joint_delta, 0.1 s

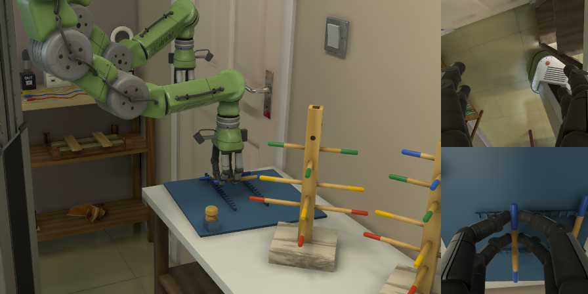R joints -37 13 26 52 144 112 71, 461 94 67, 0 0 -100, -34 94 0, 4, tips 18 -10 146, 18 10 146, -18 10 146, -18 -10 146. L joints 48 -17 55 77 63 -152 113, 331 477 188, 0 0 -100, 13 -99 0, 126, tips 18 74 147, 18 -74 147, -18 -74 147, -18 74 147. Torso joints 832. Base. Camera 414 -1392 712, 2 94 -35, 100 -1 3

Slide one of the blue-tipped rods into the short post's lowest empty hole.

R500503501497497505498496t500513494i500481491m500481491r500518491 L500501499500500500500500
